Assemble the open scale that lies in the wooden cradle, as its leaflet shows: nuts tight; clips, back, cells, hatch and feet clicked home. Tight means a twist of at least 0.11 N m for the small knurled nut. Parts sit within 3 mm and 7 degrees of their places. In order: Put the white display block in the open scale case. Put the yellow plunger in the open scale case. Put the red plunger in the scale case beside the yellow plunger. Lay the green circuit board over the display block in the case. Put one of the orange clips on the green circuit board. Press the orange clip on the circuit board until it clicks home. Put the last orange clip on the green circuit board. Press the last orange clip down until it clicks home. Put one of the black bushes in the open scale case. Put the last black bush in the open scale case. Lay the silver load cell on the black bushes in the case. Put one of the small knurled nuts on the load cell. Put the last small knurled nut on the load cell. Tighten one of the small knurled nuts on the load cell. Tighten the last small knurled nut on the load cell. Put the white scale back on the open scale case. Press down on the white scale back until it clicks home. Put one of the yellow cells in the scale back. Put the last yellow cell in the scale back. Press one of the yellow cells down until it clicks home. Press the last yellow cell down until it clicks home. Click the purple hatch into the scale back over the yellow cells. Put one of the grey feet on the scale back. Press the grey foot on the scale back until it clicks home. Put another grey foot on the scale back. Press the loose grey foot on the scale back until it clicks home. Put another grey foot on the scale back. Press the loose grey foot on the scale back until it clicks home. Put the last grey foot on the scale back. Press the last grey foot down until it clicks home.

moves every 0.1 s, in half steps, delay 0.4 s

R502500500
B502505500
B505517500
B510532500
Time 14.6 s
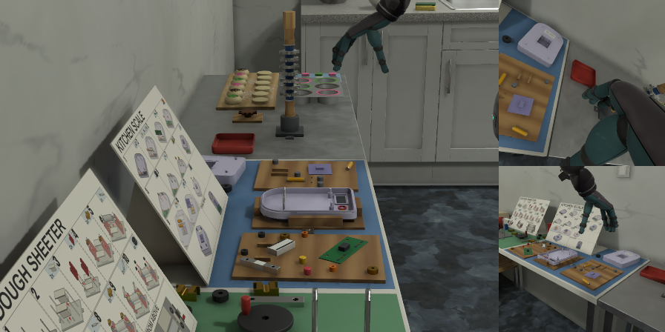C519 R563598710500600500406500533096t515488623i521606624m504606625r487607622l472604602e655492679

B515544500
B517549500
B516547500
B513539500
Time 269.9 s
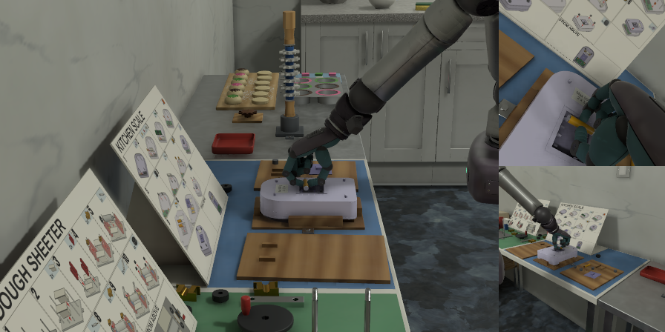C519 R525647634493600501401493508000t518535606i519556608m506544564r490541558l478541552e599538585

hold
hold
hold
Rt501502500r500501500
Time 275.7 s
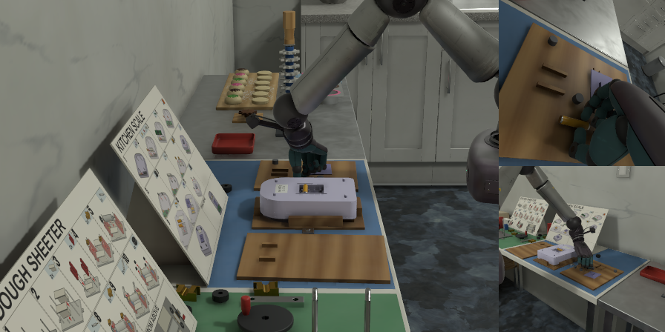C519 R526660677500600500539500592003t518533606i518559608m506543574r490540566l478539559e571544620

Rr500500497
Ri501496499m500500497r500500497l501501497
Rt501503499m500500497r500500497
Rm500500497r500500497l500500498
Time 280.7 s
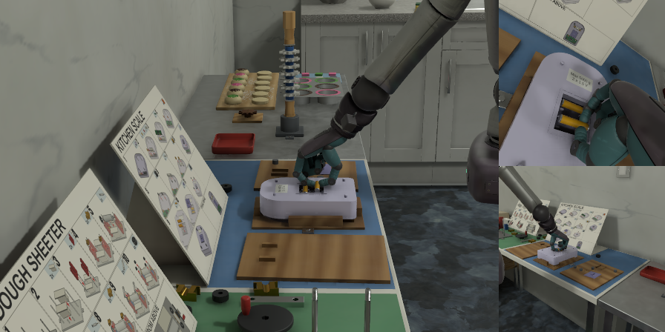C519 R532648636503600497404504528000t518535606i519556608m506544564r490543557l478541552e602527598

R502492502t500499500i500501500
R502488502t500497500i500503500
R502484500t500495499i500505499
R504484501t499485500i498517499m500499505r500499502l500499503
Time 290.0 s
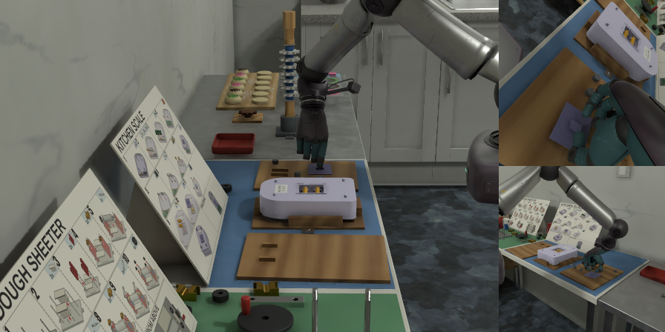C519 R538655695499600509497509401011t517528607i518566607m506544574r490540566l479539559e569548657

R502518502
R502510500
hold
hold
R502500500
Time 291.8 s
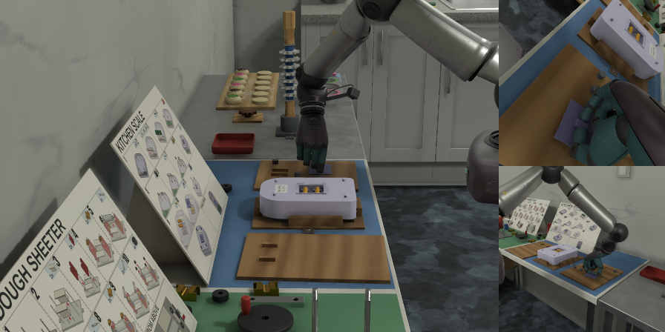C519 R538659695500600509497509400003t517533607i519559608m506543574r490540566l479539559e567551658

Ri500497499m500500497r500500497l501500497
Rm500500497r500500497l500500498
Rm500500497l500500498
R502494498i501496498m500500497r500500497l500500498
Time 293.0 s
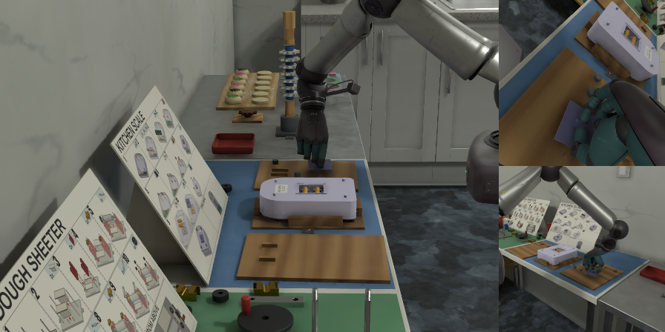C519 R538655695500600509496509400001t517534606i519557608m506544566r490540559l479540553e569548657

R484488386494586501500
R484496384495588503500
R486498384495588503500
R486498384497588504500
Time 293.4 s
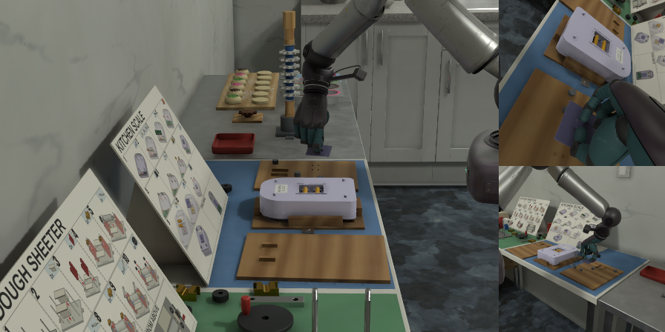C519 R536643685501600508471508405002t517534606i519557608m506544564r490541558l478541552e575538648

R486498384497588504500
R486500384499588504500
R488502387499586504500
R490504397499578504500
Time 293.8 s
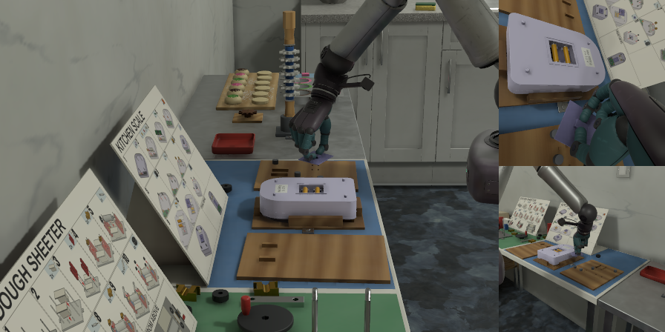C519 R533642666503600504429505430002t517534606i519557608m506545564r490542557l478542552e585528635

R494510412500566502500
R500518439500546502500
R502522464499528504500
R502516486
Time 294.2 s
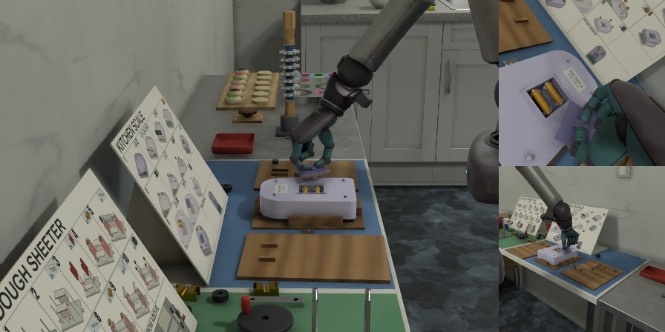C519 R529642646503600501404503474002t517534606i519557608m506545564r490542557l478542552e598521623

R501508496
hold
hold
hold
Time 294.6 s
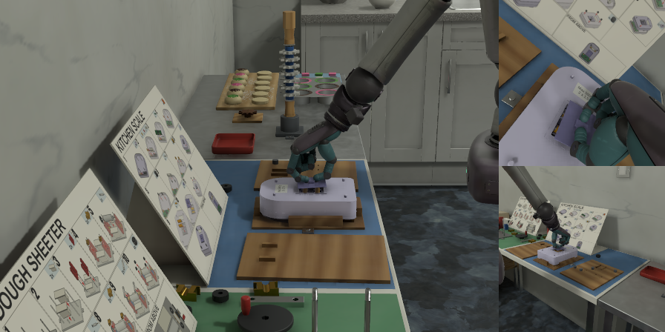C519 R529645634502600500400502505002t517534606i519557608m506545564r490542557l478542552e602521614

R504500501498502512500
R502498502497502522500
R501496504497502532500
R499494508498502536500
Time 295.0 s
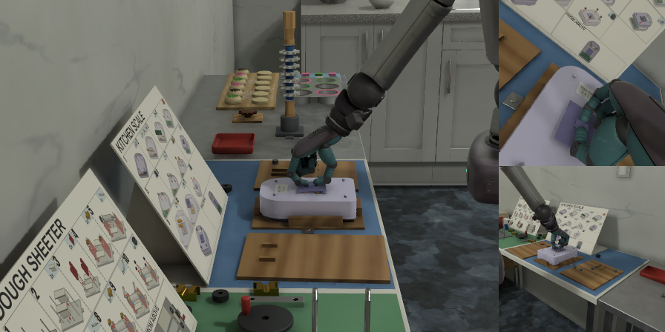C519 R528646633501600500400501507002t517534606i519557608m506545564r490542557l478542552e601522611

R499498508500502528500
R501502506501502518500
R504504503
R506502499499500504500
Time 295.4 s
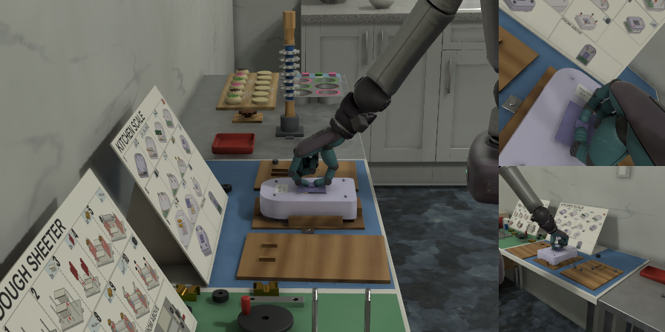C519 R528646633491600498401492508002t517534606i519557608m506545564r490542557l478542552e600526603

R509502495
R509500493498500500500
R507502495499500492500
R502504498498500486500t501501500r500501500
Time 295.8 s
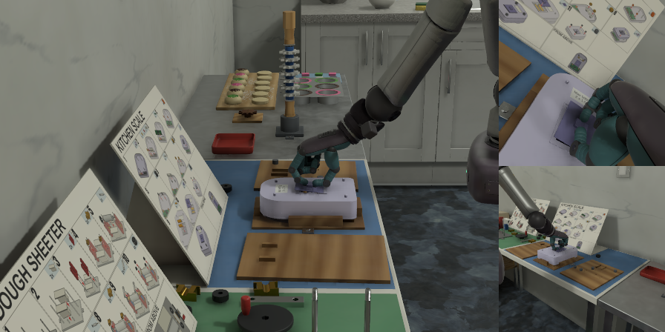C519 R527646634479598499403479509002t518534606i519557608m506545564r490542557l478542552e598532594

R500506500499500484500
R500504502499500484500
R500504502500500488500
hold
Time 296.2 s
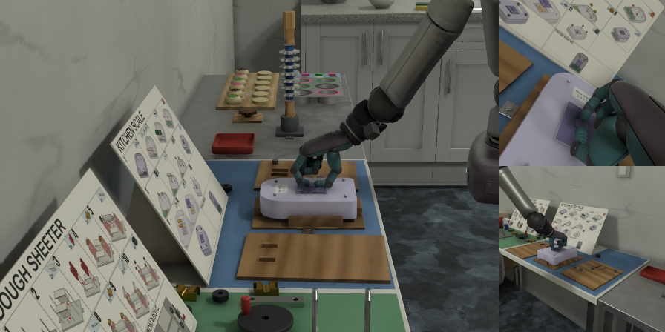C519 R528647633479598498403480509001t517535605i519558608m506545564r490542557l478542552e599532594

R502504502
hold
hold
R502508502
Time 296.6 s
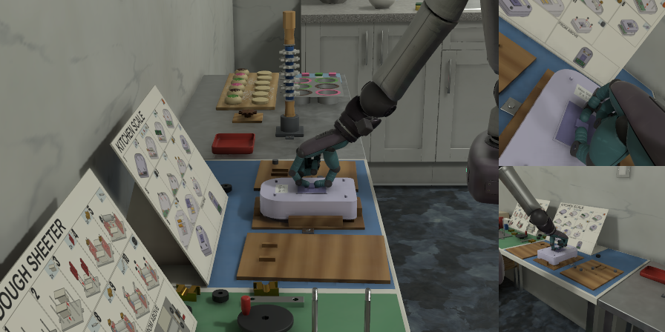C519 R528647633488599497401489509002t517534606i519557608m506545564r490542558l478542552e599528600

R502512502
R502520502
R502526500
R502532500t500502500
R500538500e467538466
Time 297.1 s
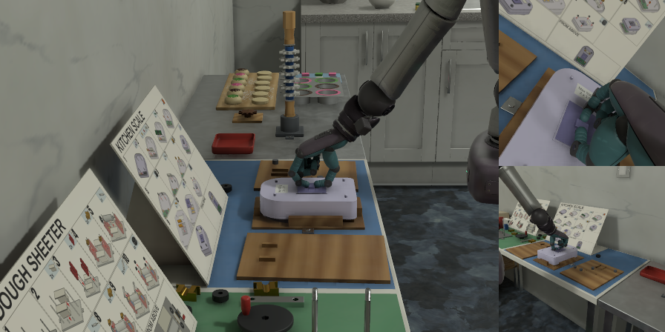C519 R528647633489599497401490509002t518534605i519557608m506545564r490542558l478542552e599527601

R500538502
R500534502
R498518502
R498504502
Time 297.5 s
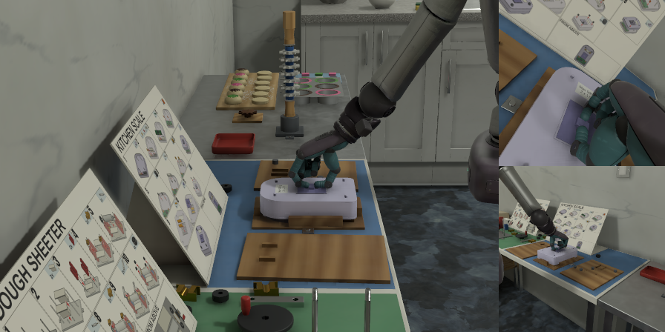C519 R529648633489599497401489509001t517535603i519559607m506545564r490542558l478542552e598528600

R498498500
R500496500
R500496500500500498500
R502494500
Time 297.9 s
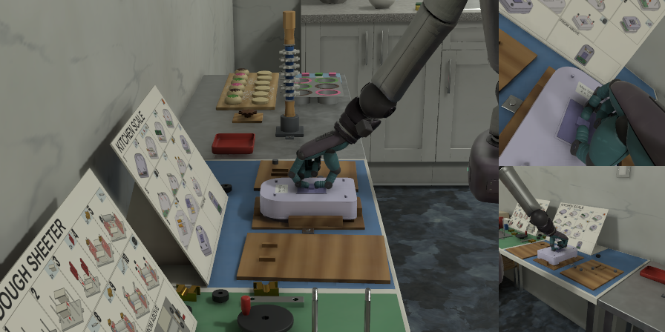C519 R529648633489599497401489509001t517536603i519559607m506545564r490542558l478542552e598529600

hold
Rt501503498i500496498
hold
hold
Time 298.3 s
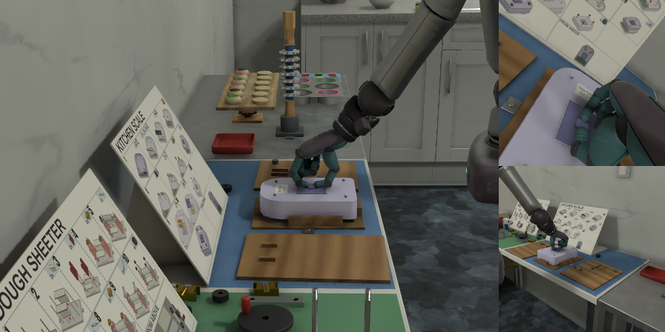C519 R528647633490599498401490509002t517534606i519557608m506545564r490542558l478542552e599527601

hold
Rt501502499i501497499
Rt500501500i500499500
R502496500t500499500i500501500
Rt500496501i500503500
Rt500494501i499505499
Rt500494500i499509499m500499504r500498503l500499502
Rm500500506r500498504l501497503
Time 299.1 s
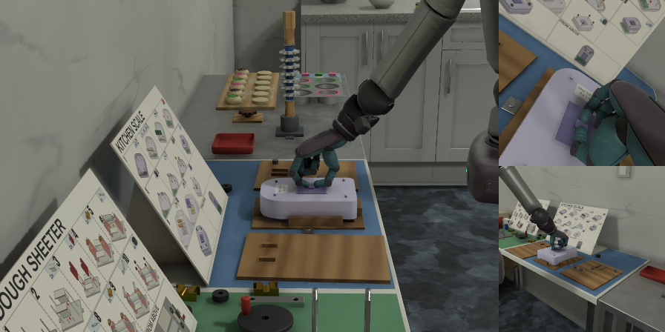C519 R528647633490600497401491509002t517534606i518558609m506545564r490542558l478542552e600527602

Rm500500506r500497504l500499503
Ri500501500m500500505r500498503l500500502
R502498502m500499504r500500502l500500502
R502494502r500500502
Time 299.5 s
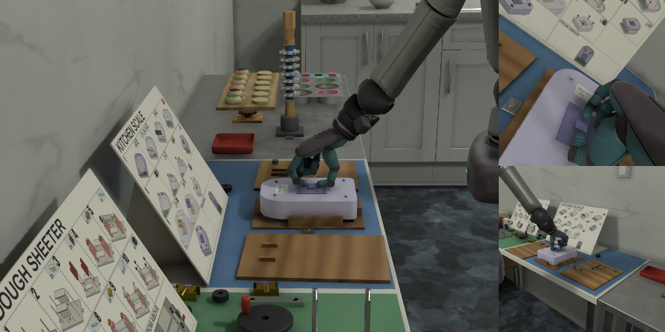C519 R528647633490600498401491509011t517528606i518565608m506544567r490541559l478541553e600526602

R502486502l500500502
R503478505m500500501r500500502
R506478515500502498500l501500502
R509480532r500501502
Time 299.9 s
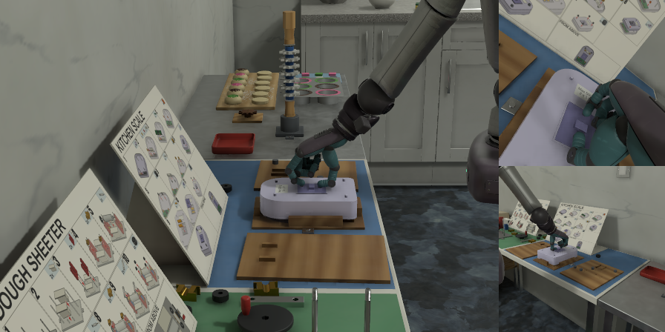C519 R528646633490600498401491509013t517527606i517567608m506543573r490539563l478540557e600526602

R513486557501504496500e502486539
R519492584503506494500
R523496607501506492500
R526500620502508490500
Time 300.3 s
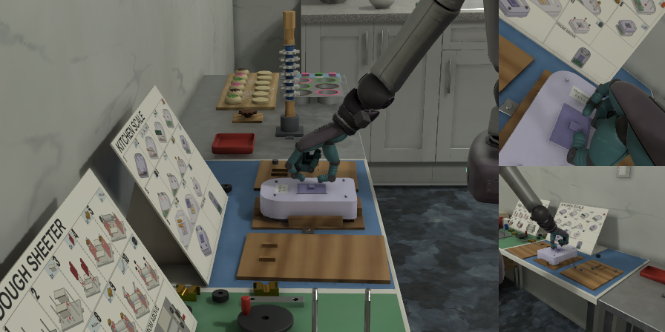C519 R529644634491600498401491510013t517527606i517567608m506543574r490539565l479540559e602524605

R527512622502508490500e457508554
R526528614502508490500e439524537
R522550591501506492500
R516564565501504494500
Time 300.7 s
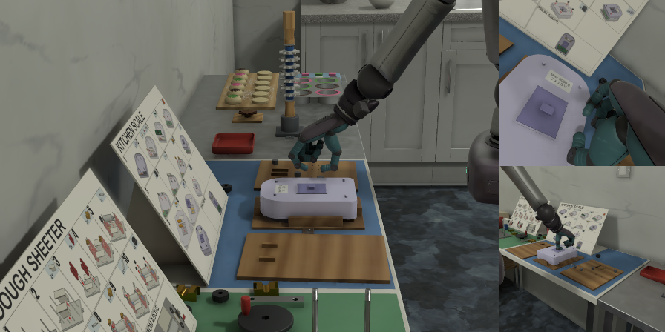C519 R532642648494600499401495513013t517527606i517567608m506543574r490540566l479540559e602522613

R508562536
R505552517
R505532507
hold
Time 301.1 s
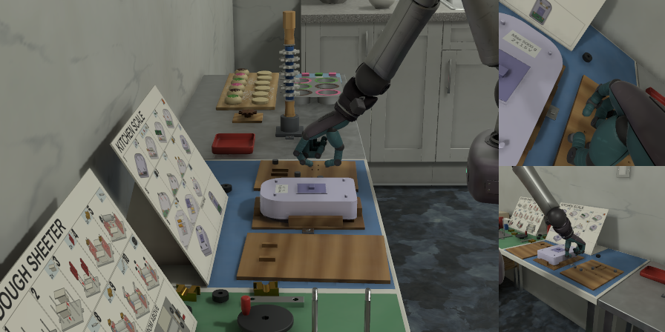C519 R536648666500600499401500517013t517527606i517567608m506543574r490540566l479540559e593524620

hold
hold
hold
R502510500
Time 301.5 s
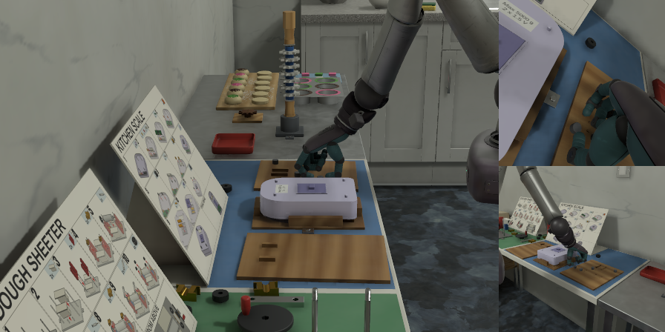C519 R536656669501600500401501517013t517527606i517567608m506543574r490540566l479540559e582532621

R502520500
R502524500502500502500
R502518502
R502510500
hold
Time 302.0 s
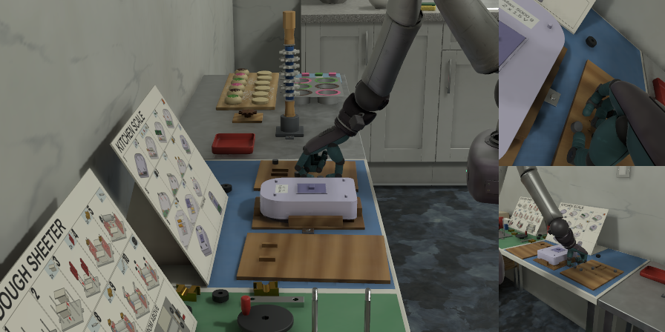C519 R536657669501600500401501517013t517527606i517567608m506543574r490540566l479540559e581533621

R502502500
hold
hold
Rt500505501i500496501
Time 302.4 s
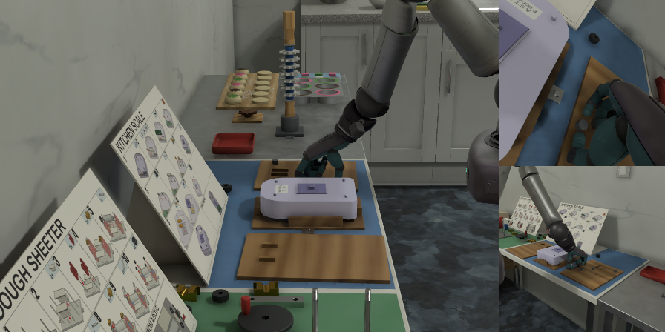C519 R536660669500600501401500517013t517527606i517567607m506543574r490540566l479540559e577536620

hold
Rt500504500i500496500
Ri500495500
Rt500501500
Rt500501500i500496500
Rt500503500i500496500
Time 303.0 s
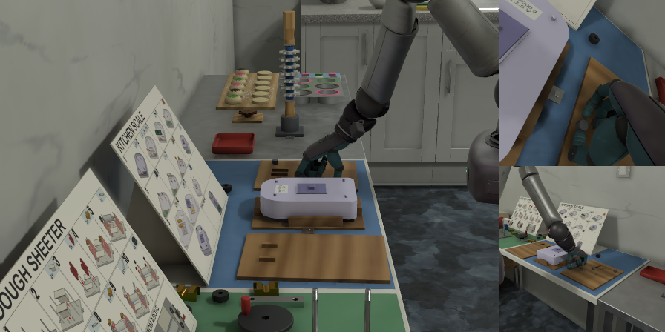C519 R536660669499600501401499517008t517530607i518564608m506543574r490540566l479540559e577536620

Rt500500499i500499500
Rt500502499i500498499m500500498r500501498l500500499
Rt501502498m500500497r500500497l500500497
Rt501503499i501496499m500500497
Rm500500497r500500497l501500498
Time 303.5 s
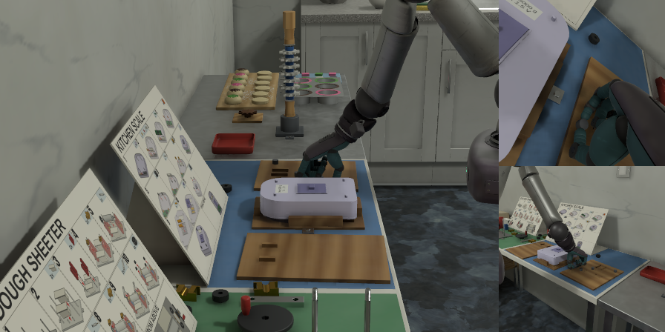C519 R536660669499600501401499517004t517533607i518560608m506543574r490540566l479540559e577536620

Rt500503499m500500497r500500497l501501498
R502496500m500500497r500500497l500500498
R502488500m500500497r500500497l500500498
R502472500m500500497l500500498e524476502
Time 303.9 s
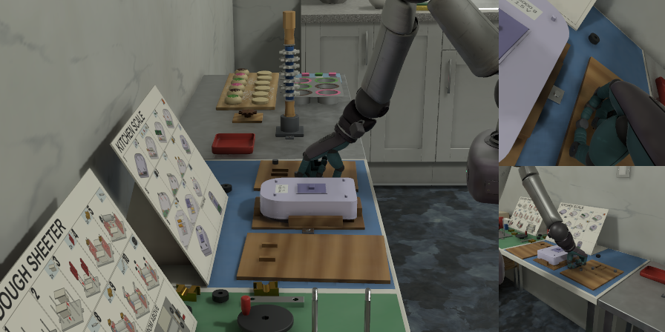C519 R536660669499600501401499517003t518533606i518560607m506543572r490540564l479540557e577537620

R500452498e544460503
R494432487i500496498m500501498r499501499l500501499e568444503
R486420473500502500500e589434502
R470424449500506502500
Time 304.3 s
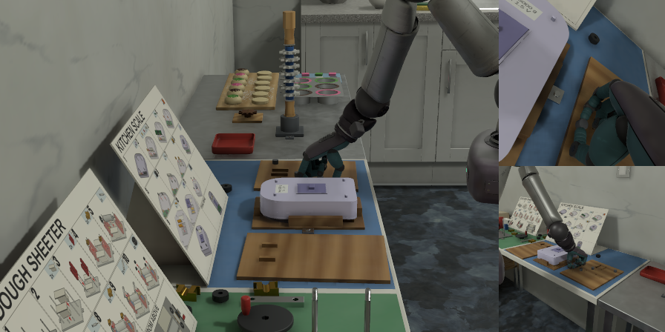C519 R536660669500600501401500517003t518533606i519559608m507543568r491540560l479540554e578536620

R457438426500508502500r500501499
R446462406500510502500
R439478397501510504500
R436490391501510504500
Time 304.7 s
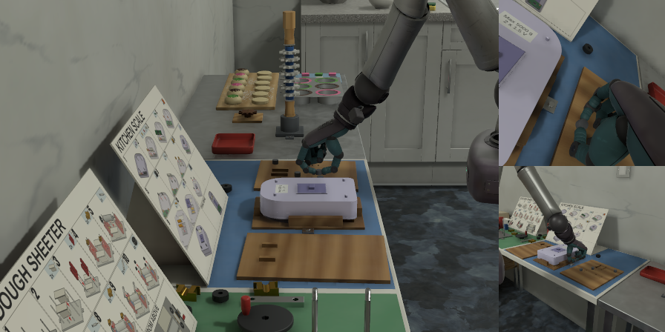C519 R535650667500600500402500517003t518533606i518559608m507544565r490541559l479541553e588528620

R435496388501510504500
R437500389499512504500
R440502395499512504500
R448504409499510504500
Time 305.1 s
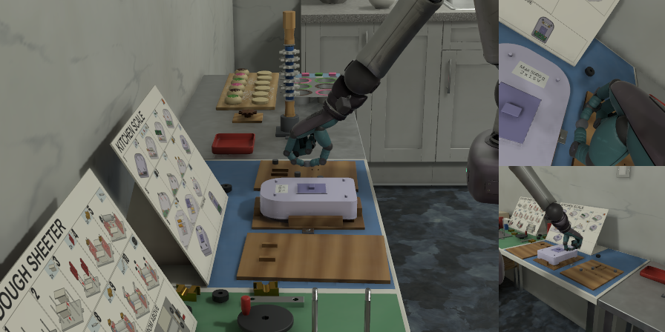C519 R526642653499600501403498523003t518533606i518559608m507544565r490541558l478541553e598522617

R459508427
R473512451500504502500
R486516473
hold
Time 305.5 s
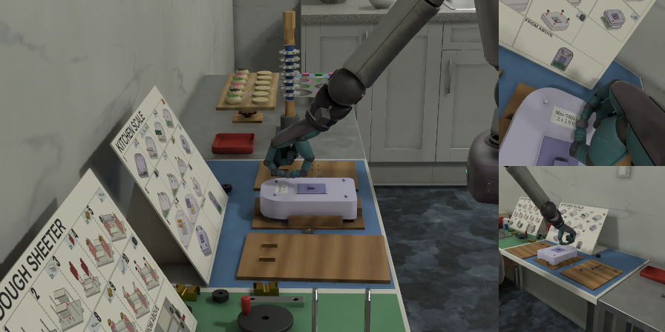C519 R515642635496600501404496529003t518533606i518559608m507544565r490541558l478541553e598524612

R500506498
hold
hold
hold
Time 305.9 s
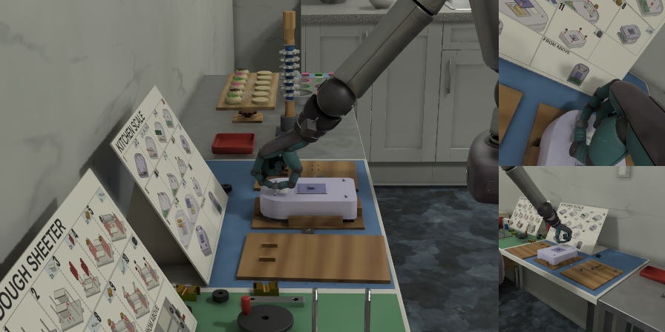C519 R509644625496600501405495532003t518533606i518559608m507544565r490541558l478541553e595527607

hold
hold
R504500503
hold
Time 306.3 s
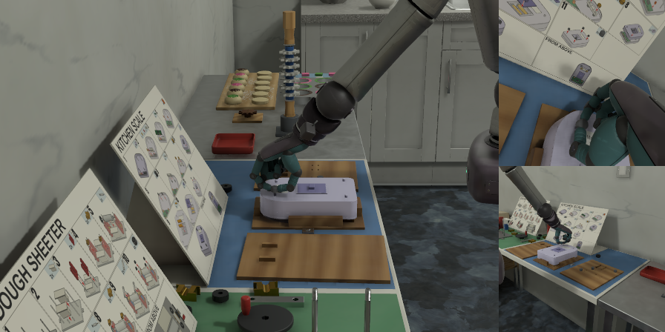C519 R509645625495600501405495532003t518533606i518559608m507544565r490541558l478541553e595528606

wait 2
R502500500
R502502500502500500500
R502504500
R502504500
R502504500500500500500
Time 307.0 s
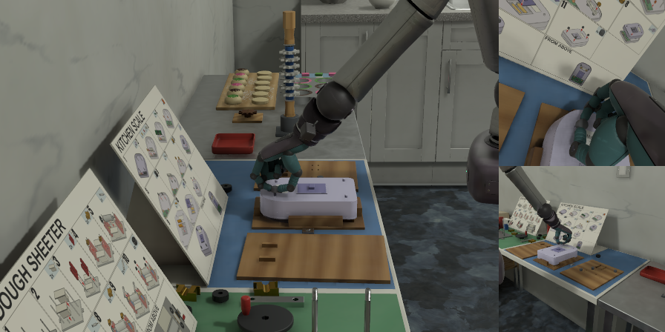C519 R509646625495600501405495532003t518533606i518559608m507544565r490541558l478541553e595528605

R502504502
R502506502
hold
R502504500
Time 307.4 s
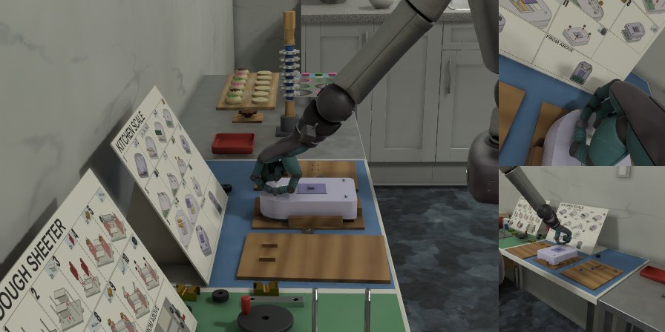C519 R509647625495600502405495532003t518533606i518559608m507544565r490541558l478541553e594529604

hold
hold
hold
Rt500501500i501498499
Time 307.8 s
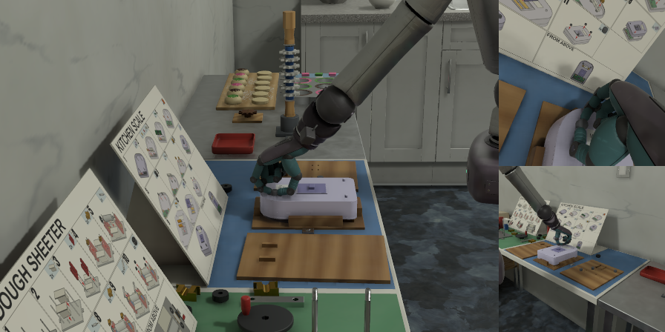C519 R509648625496600502405495532003t518533606i518559608m507544565r490541558l478541553e594530603

Rt500500501i500499500
Rt500498500i500502500
Rt500496500i499504500
Rt500494501i499506500m500500502r500500502l500500502
Rt499495500i499505500m500499505r500500503
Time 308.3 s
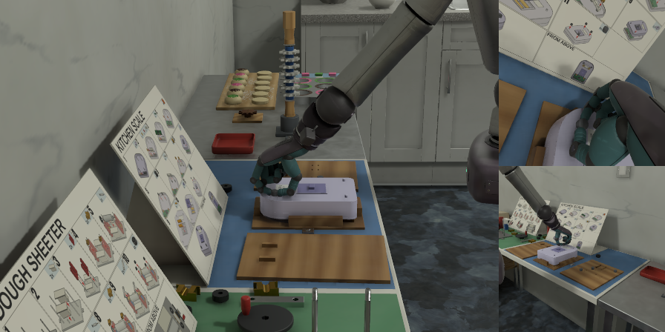C519 R509648625496600502405495532003t518533606i518559608m507544565r490541558l478541553e594530602

R504498501t500496500m500499507r500500504l501497503
Rt500497500m500500506r500500504l501498503
Rt500498501m500500504l500499504
R502496502r500500502
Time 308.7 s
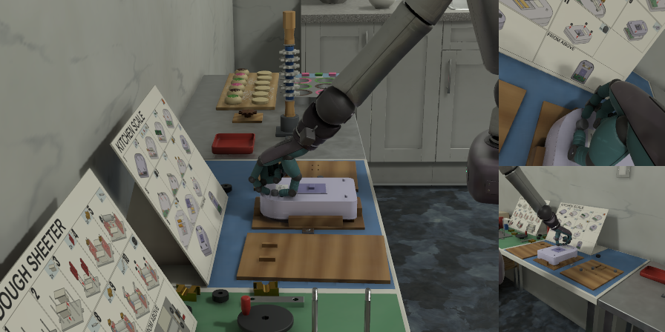C519 R509648625496600502405495532010t518529606i518564608m507544566r490541559l478541554e594530602

R502492502r500500502l500500502
R502486502
R502480502t500502500m500500501r500499501e504480539
R500476502r500499501e504476549
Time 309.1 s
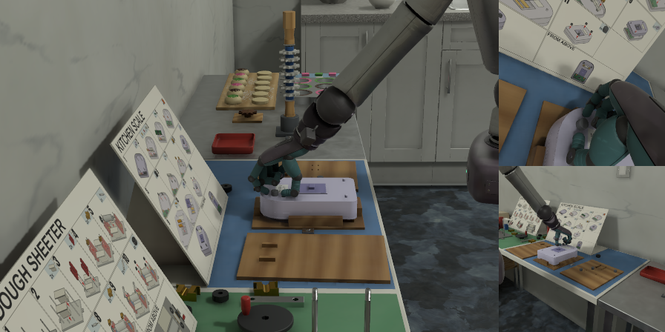C519 R509648625496600502405495532014t518526606i517566608m507543573r490541564l478539558e594530602

R489478504498500498500e493478570
R476486508497498493500e477484594
R472492512495498491500e471492593
R480498509
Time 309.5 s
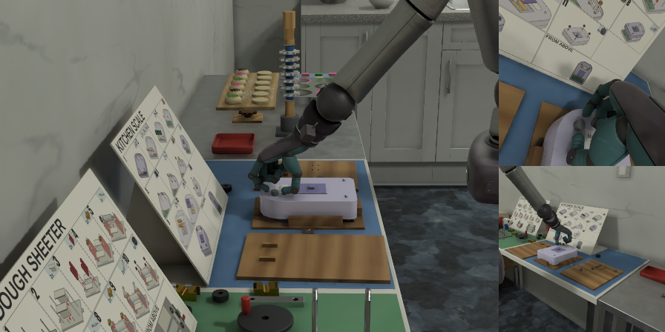C519 R509646625496600502405495532013t518526607i517566608m507543574r490541565l478539559e594528605

R493504505
R500510500
R502514500
R502516500
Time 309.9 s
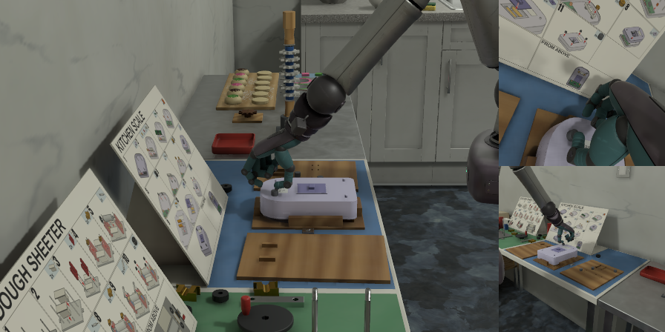C519 R506644626499600501405499531012t518527607i517566608m507543574r490540566l478539559e592525618

R502520500
R502524502
R502530502
R501534504t501501502
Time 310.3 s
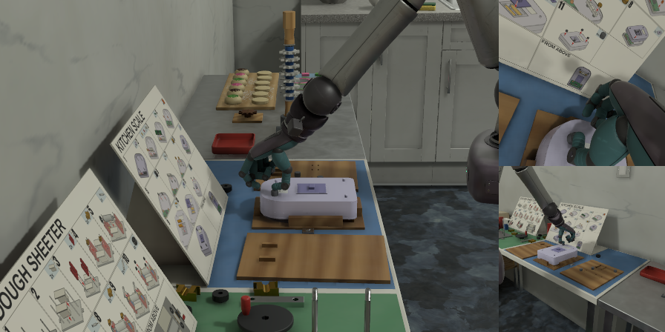C519 R505645626500600500405500531012t517527606i517566608m507543574r490540566l478539559e590526620

R499534504t502500503
hold
R497520506t503497506
R495498505t503496507
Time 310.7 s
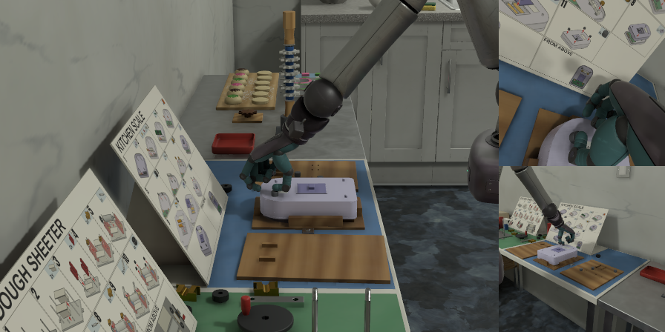C519 R505646626500600500405500531011t516528603i517566608m507543574r490540566l478539559e589527619

R495478505t503496508
R497462504t502495508
R502460502t502496506
R504466503t500499500
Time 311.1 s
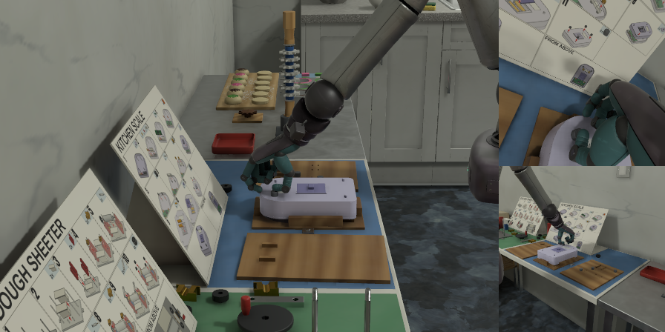C519 R506647626500600500405500531009t516531601i517566608m507543574r490540566l478539559e589527618

R504482501t499502497
hold
hold
R502498500500500500500t499501499
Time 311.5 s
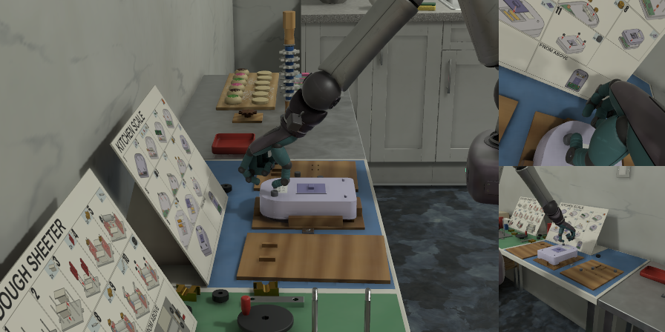C519 R505642626500600500405500531014t519525610i517566608m507543574r490540566l478539559e591525623

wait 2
R510498516t500499500i500501500
R521498532500498500500
R537498561500496500500
R550500581500494500500
R563500603500492500500
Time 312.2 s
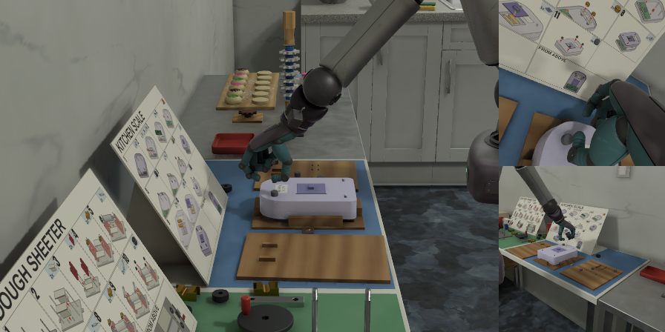C519 R505641626500600500405500531012t517528606i517566608m507543574r490540566l478539559e592524624

R569500612500492500500
R572500619500490500500
R574500617498490500500
R574500617498490500500
